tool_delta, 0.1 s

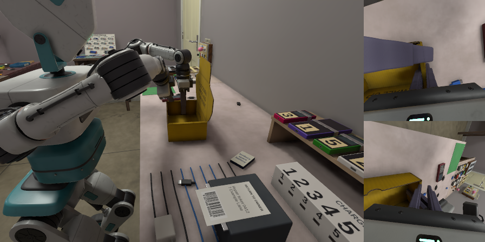R -56 307 851, 15 70 70, -7 -69 72, 19. L 2 381 855, 0 100 0, -9 0 100, 11. Camera 405, -1 46 89, 100 1 0

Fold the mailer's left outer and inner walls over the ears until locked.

R503486515504501500503 L499501501500500500498
